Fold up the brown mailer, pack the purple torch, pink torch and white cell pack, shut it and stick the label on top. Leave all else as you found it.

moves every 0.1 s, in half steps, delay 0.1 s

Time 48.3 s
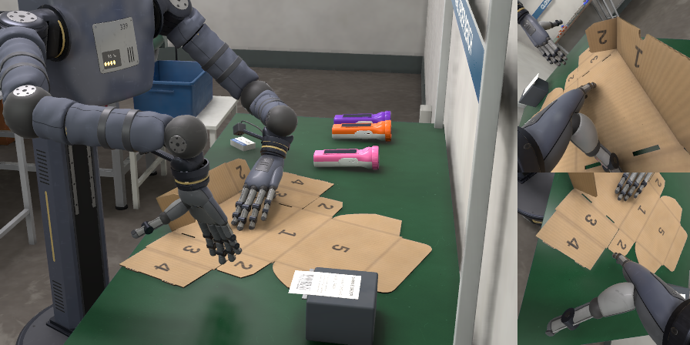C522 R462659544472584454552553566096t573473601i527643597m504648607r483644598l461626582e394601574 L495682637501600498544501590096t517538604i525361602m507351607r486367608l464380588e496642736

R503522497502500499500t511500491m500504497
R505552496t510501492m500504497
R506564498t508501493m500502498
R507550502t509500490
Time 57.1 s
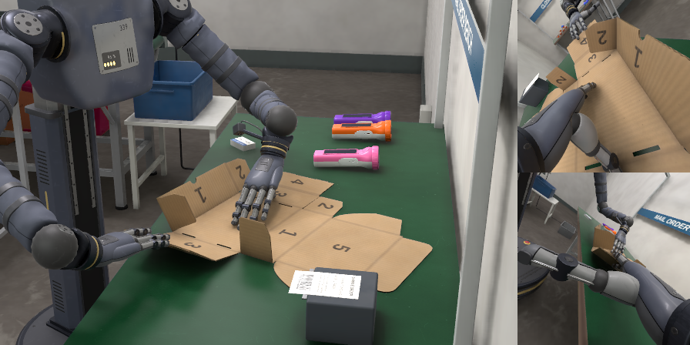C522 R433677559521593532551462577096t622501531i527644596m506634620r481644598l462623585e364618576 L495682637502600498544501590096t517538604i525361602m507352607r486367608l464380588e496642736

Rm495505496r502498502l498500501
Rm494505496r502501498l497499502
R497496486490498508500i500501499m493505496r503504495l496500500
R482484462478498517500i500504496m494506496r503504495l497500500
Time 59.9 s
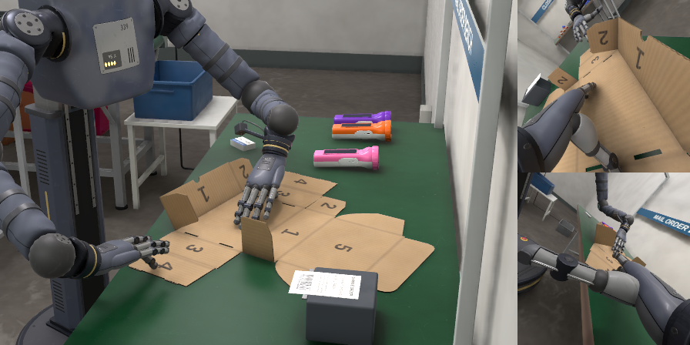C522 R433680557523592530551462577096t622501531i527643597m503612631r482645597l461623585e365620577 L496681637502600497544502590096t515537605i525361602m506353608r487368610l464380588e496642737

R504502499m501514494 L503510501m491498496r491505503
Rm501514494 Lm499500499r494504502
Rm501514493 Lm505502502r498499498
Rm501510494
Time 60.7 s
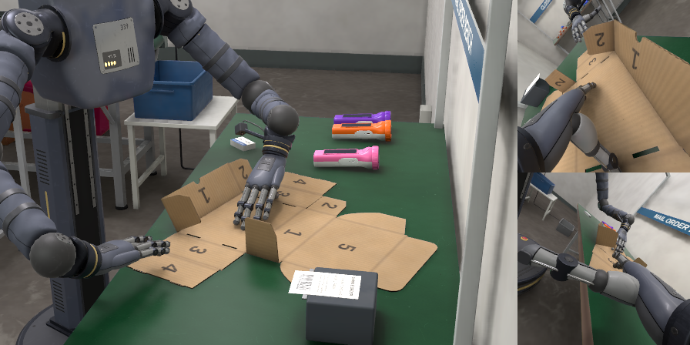C522 R434680557523593530551462577096t622501531i527643597m504638617r482645597l461623585e365620577 L496681637502600497545501590096t515537605i525361602m504352607r483367609l464380588e497642736

Rm500509492 Lm504503504r508507504
Rm500510491 Lm502504504r505507504
Rm500509491 Lm500503504r500507504
hold
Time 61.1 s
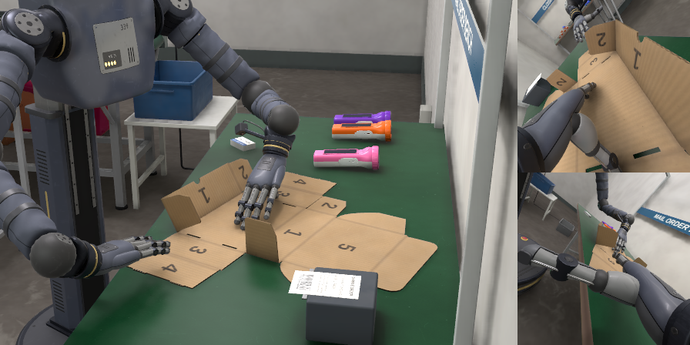C522 R434680557523593530551462577096t622501531i527643597m504650607r482645597l461623585e365620577 L496681637502600497544502590096t516537605i525361602m506354610r490370610l464380588e496642736

hold
hold
R499500503m500500499
R499498503
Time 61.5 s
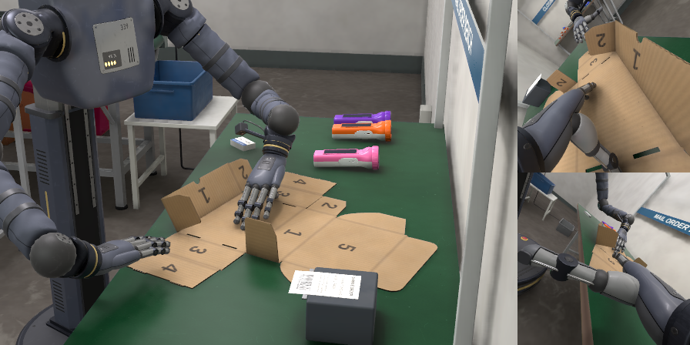C522 R434680558523593530551462577096t622501531i527643597m504653603r482645597l461623585e365620577 L496681637502600496544503590096t515537605i525361602m505354610r489371611l464380588e496642736

hold
hold
R494502500
R463504503496504506500 L500516504
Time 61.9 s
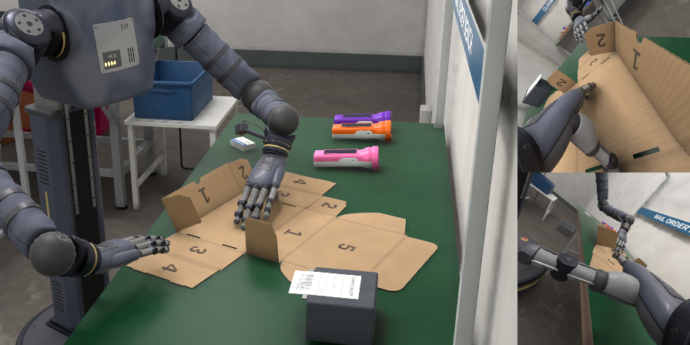C522 R433680558523593530551462577096t622501531i527643597m504653602r482645597l461623585e364620577 L496681637502600496544503590096t515537605i525361602m505354610r489371611l464380588e496642736

R430506507493510509500 L498520505
R413506507492512507500e401466505 L488520507m498496495r494497499
R413506507492510507500 L476520509m497496495r491498499
R415506508493510509500 L469520509m498496495r490498499
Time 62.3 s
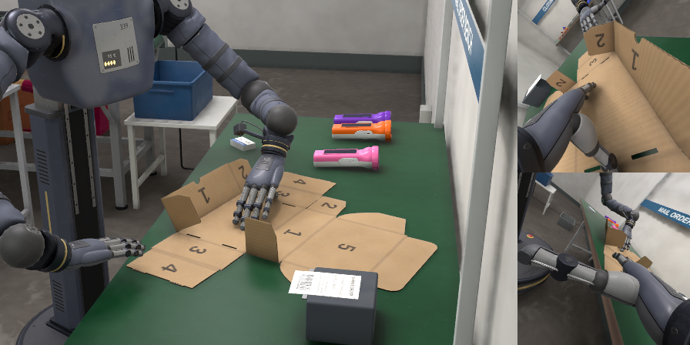C522 R418681559520595523559470575096t622501531i527643597m504653602r482645597l461623585e349616578 L495681637503600496544502590096t512537605i525361602m504352608r485369610l464380588e496642737

R418506509493510509500 L467518510m500498497r493498499
R422510508494510507500 L466518511m501502502r500498499
R429516509496508506500 L467516510m502503503r509500501
R448530511499506503500 L467516510
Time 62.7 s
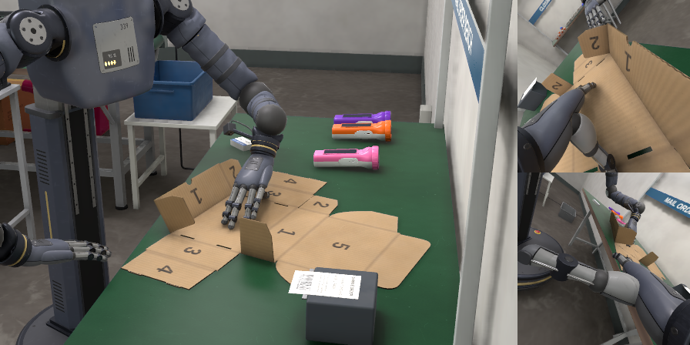C522 R400683560516597516566477572096t622501531i527643597m504653602r482645597l461623585e332606580 L489682638503600497545501589096t510537605i525361602m503350606r477366608l464380588e495643738

R472544510504504499500 L471516509
R488556509507502495500 L479516508m500504504r506501500
R497560510508500493500 L489516504m499507506r506499499
R503538508 Lm499507506r506499498
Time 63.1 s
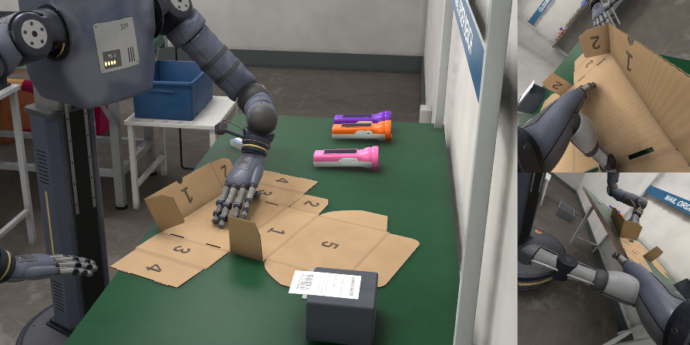C522 R394693563518597519567474570096t622501531i527643597m504653602r482645597l461623585e330607582 L484682639503600497545501589096t511537605i525361602m505351607r485365607l464380588e494644739

Lm499508507r503501500
Lm499509508r499502501
Lm500510508r496505503
hold
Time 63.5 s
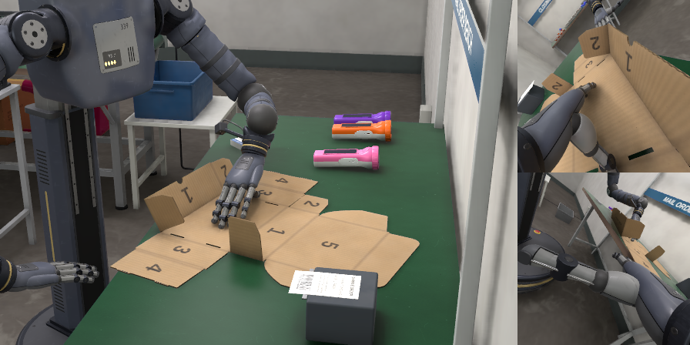C522 R394696564519596520567472569096t622501531i527643597m504653602r482645597l461623585e331611583 L484682639503600497545501589096t511537605i525361602m503352608r488365607l464380588e494644739

hold
hold
R501500497
hold
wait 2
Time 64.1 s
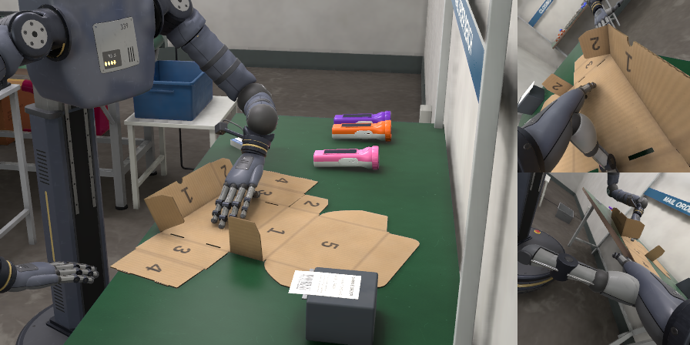C522 R394696563519596520567473569096t622501531i527643597m504653602r482645597l461623585e331611583 L484681639503600497545502589096t511537605i525361602m503353608r485368608l464380588e494644739

R502502512502506499500 L496518506501502502500
R503504526502512499500 L494520507501504502500
R501504532502514499500 L494520507501506502500
R503502531502516499500 L492520507501508504500
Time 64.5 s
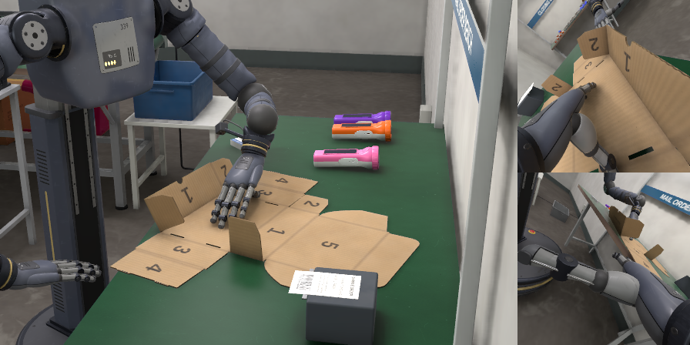C522 R394696567520596519570472565096t622501531i527643597m504653602r482645597l461623585e329609583 L484682639503600496547502588096t512537604i525361602m501353608r484368608l464380588e494644739

R505504530501516497500 L490522508501508504500
R502504527501514497500 L490522508501508502500
R500502517500508500500 Lm508499500r501503504
L495522508501504504500m511498499r502504504
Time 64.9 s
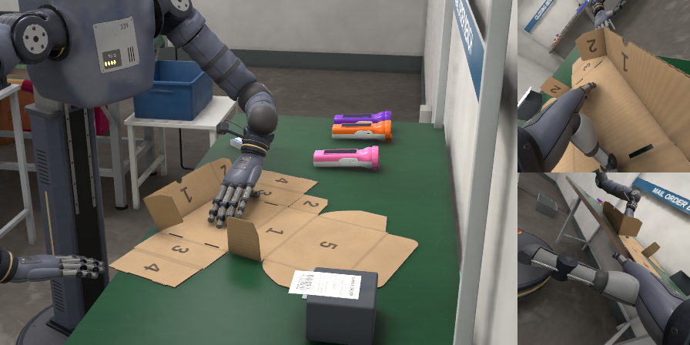C522 R395697574523596518577470557096t622501531i527643597m504653602r482645597l461623585e325605585 L483682640503600496551502586096t513537604i525361602m499354609r484368608l464380588e494644739

Lr502504504
L496522506m509501501r503506505
R504500499 Lm503503503r503507505
R515500494500504500500e507500495 Lm497503503r504508506
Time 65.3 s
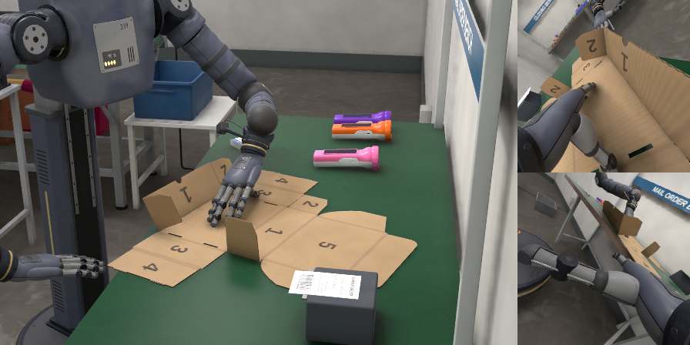C522 R395697574523596517577471557096t622501531i527643597m504653602r482645597l461623585e324604585 L483682640503600496551502586096t513537605i525361602m511351607r484368610l464380588e494644739

R527498492500506500500
R531498491502508499500
R529496491502508499500
R519480493498504501500 L496522506503502503500
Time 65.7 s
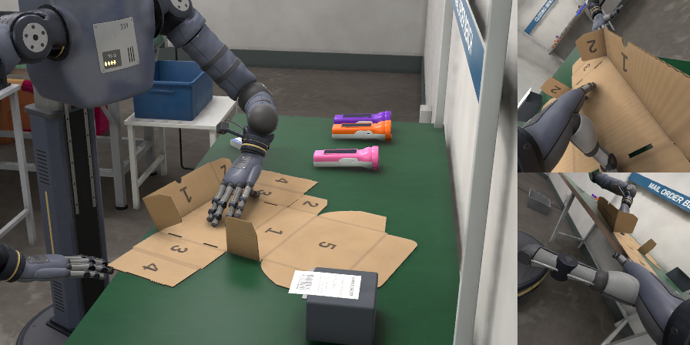C522 R400697572524595517580470553096t622501531i527643597m504653602r482645597l461623585e326605584 L483681640503600496551502586096t513537605i525361602m508352608r484368610l464380588e494644739

R509464497497500503500
R512458493499490503500r500501500
R521458488499480503500
R534464481499474503500r501501499
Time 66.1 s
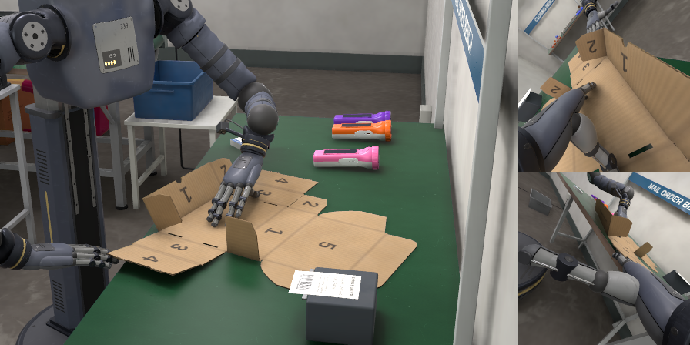C522 R403689571522596516578472556096t622501531i527643597m504653602r482645598l461623585e326602583 L483681640503600496551502586096t513537605i525361602m508352608r484368611l464380588e494644739

R542468474499468503500r501501498
R550472469499466503500m498501500r500503496
R557474468501468502500m495500500
R561476475502470499500m491502498r499504495 Lm496500500r503496496
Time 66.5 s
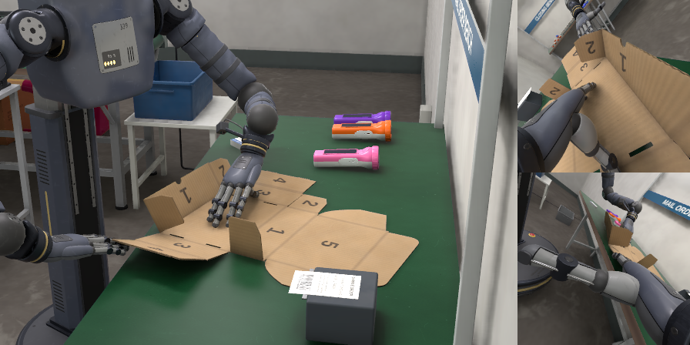C522 R411682565517597520562474574096t622501531i527643597m507652604r483645597l461623585e334609580 L483681640503600496551502586096t514537605i525361602m506352608r483369611l464380588e494644739

R560478482502474499500m492503496 Lm494499498r505495495
R561482497506486498500m495505494 Lm493498496r507496495
R562486513509496497500m501504494r499503495e548512493 Lm495498497r506498497
R559490527511500494500m507504495r499501498 Lm498502501r502503501
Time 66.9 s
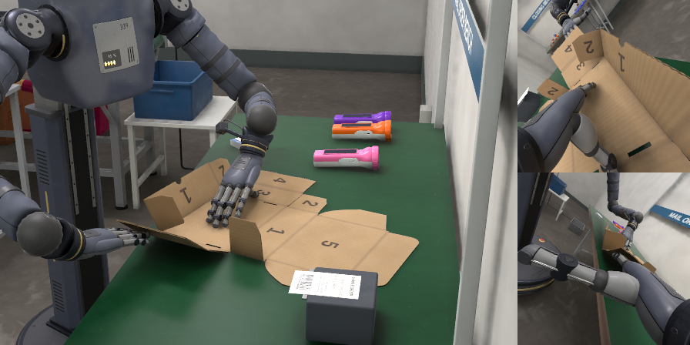C522 R424677563515595526550470582096t622501531i527643597m499654601r482648594l461623585e351616577 L483682640503600498552500586096t513537605i525361602m501350605r488364605l464380588e494644739

R554488536510500492500m511504494r500500499 Lm503505506r498508507
R546484543511500494500m511504494
R540480549509500495500m509504494
R537480553507500495500m502504494 Lm506505505r499506505
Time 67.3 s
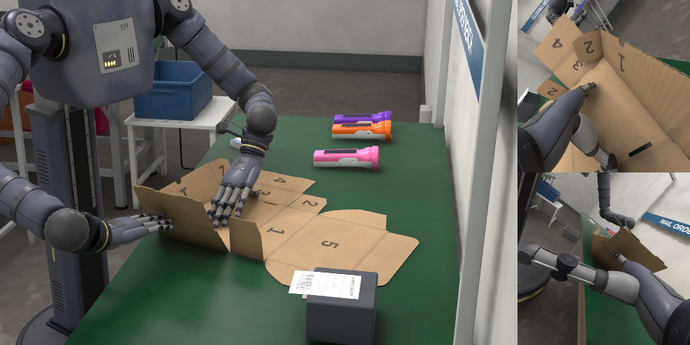C522 R435674572519592533548462579096t622501531i527643597m510656599r482646597l461623585e356619577 L483682640503600497552501585096t514537605i525361602m501351606r488365607l464380588e494644738

R533484554507500495500m495504494 Lm509507506r499505504
R535490555507500495500m489504495 Lm510508507
R533492548504500499500m489500500e503502501 Lm510508507
R507476506493500505500m489495506 Lm508509507r499504503
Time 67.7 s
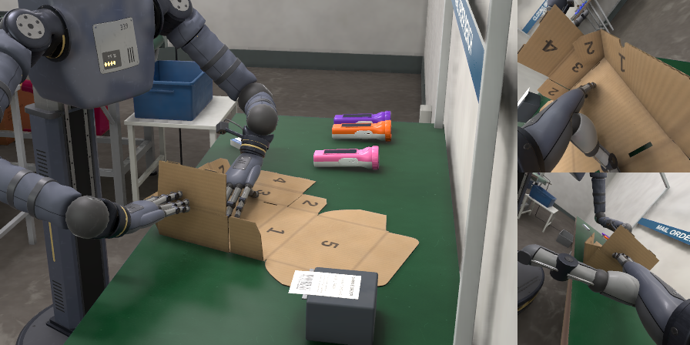C522 R443671584522590537547457577096t622501531i527643597m505660593r482646597l461623585e356621578 L483682640503600497552501586096t514537605i525361602m506352608r488366608l464380588e494644739

R478452459481500511500m491491510 L498522507m505508506r499505504
R464440439476500515500m497490512
R464438439476500515500m505490511
R470438447476500515500m511493507
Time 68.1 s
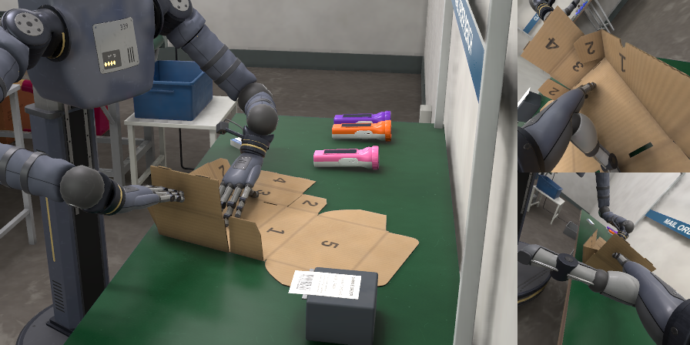C522 R437659574513597522550475583096t622501531i527643597m498648608r482646597l461623585e352611575 L483681640503600496551502586096t514537604i525361602m508353608r487367609l464380588e494644739

R476436458474500516500m511500499
R484432468472500517500m508507492r499504495
R490430478473500519500m501508492
R492430484473500519500m496506494r500502497e507464491
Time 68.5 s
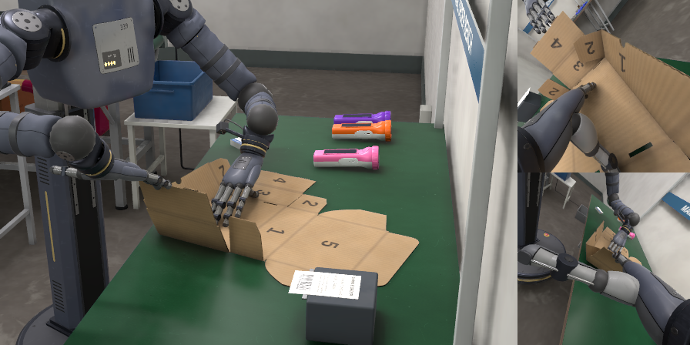C522 R432646566502600504552495586096t622501531i527643597m509649606r482647595l461623585e351604573 L483681640503600496551502586096t514537604i525361602m508353608r487367609l464380588e494644739

R495434487474500516500m494504496r500500501e509462490
R499460492483500511500m497502498e511480494
R500488496m499500500
Rm501499501r500498503
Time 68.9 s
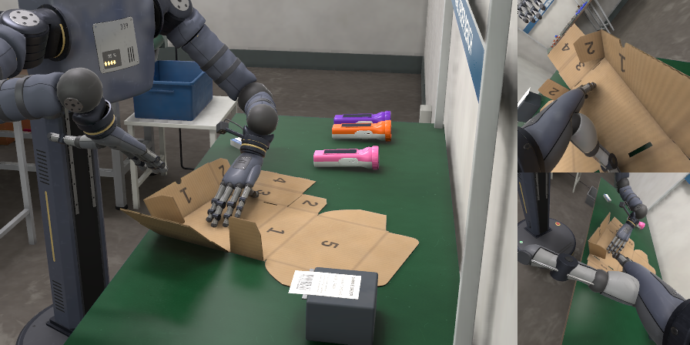C522 R430634563492599488551514585096t622501531i527643597m504654601r482647595l461623585e352598571 L483681640503600496551502586096t514537605i525361602m508353608r487367609l464380588e494644739

R502502499
R507504506502502499500t497493516i497485514m500483513r504476519l508493509
R528514535503514497500t483482542i494483514m500473513r505480513l509498503
R550526567505524496500t461472557i495492506m500482503r505488504l506503497
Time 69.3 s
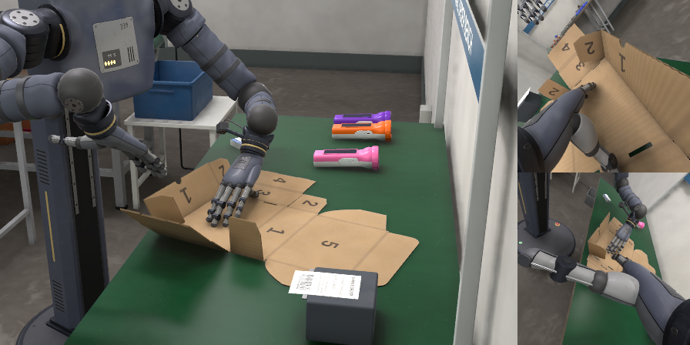C522 R431635565493599489553513584096t621500543i525636605m504644610r484633608l466620589e353598571 L483681640503600496552502586096t514537605i525361602m508353608r487367609l464380588e494644739

R560532582505528496500t437468551i497498499r502499496l502505494
R561532584504530494500t419477533m500501494r501505495l501505494
R560530582504530494500t432490516m500500498
R560530582506530493500t459498502e522518501
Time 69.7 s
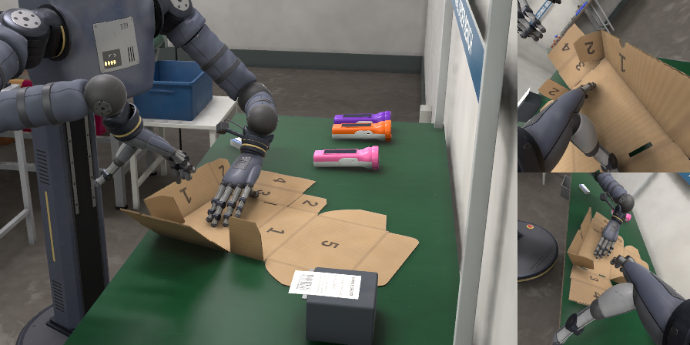C522 R444642583494600494570509570096t543464607i521630607m504631608r488629606l469623586e354602572 L483681640503600496552502586096t514537605i525361602m508353608r487367609l464380588e494644739

R560532582506530493500l500502498
R560532582506530493500t495500499
R560532582506530493500t498500500
R556530575504528494500
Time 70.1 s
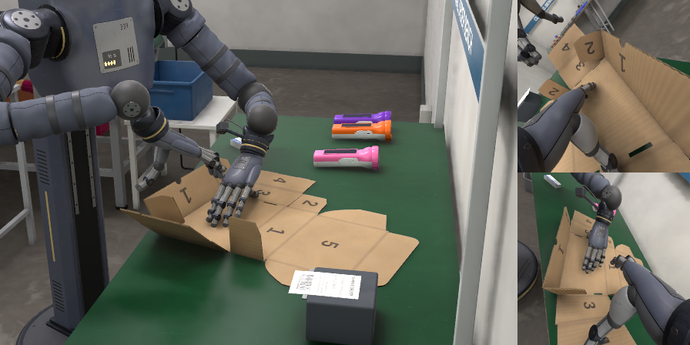C522 R459649603498600499586502550096t516464607i521630607m504630608r488631605l469625583e363609573 L483681640503600496552502586096t514537605i525361602m508353608r487367609l464380588e494644739

R534516547502518495500
R512506515
hold
hold
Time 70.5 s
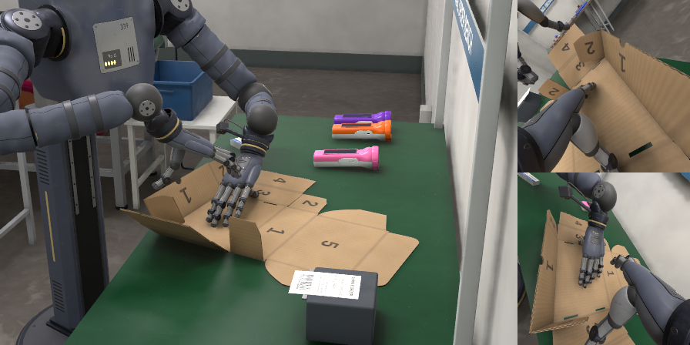C522 R463651610500600500590500543096t515464607i521630607m504630608r488631605l469625583e367612574 L483681640503600496552502586096t514537605i525361602m508353608r487367609l464380588e494644739

Ri503496505m500496506r497496505l494496505
hold
Ri502496504m500496505r498496505
Ri501497503m500498504r500497504l499500500
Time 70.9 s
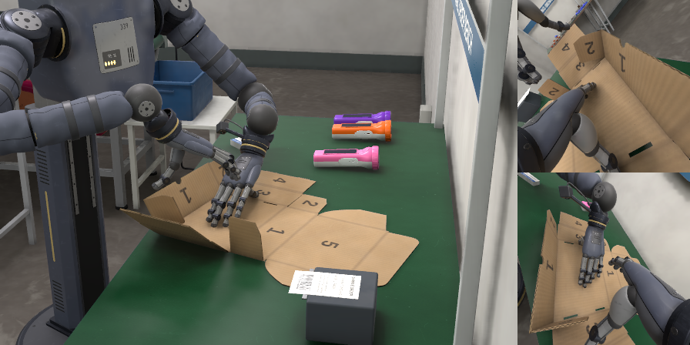C522 R463651610500600500590499543096t515464607i523626612m504627613r485628609l464622588e367612574 L483681640503600496552502586096t514537605i525361602m508353608r487367609l464380588e494644739

Ri500499502
Ri500500501m500501502r500501501
Ri500503499m500503500r499503499
Ri501504497m500504499r499504498
Ri501504497m500505499r500503498
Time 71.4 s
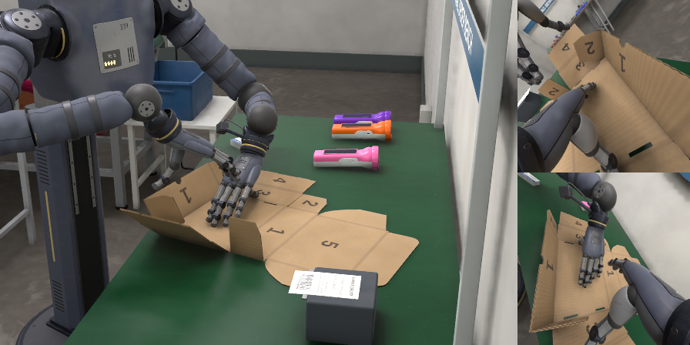C522 R463651610500600500590499543096t515464607i524627613m504628616r485628611l463622587e367612574 L483681640503600496552502586096t514537605i525361602m508353608r487367609l464380588e494644739

Rm500504499
Rm500504499
Rm500504499r500501500
R503502501m500504499 L502518510t501499501m497500500r500503502
R507504506m500504498 L511494524m499500500r500501501
R509508514m500504498 L522468543t501500500i500499499m501500500r500499499
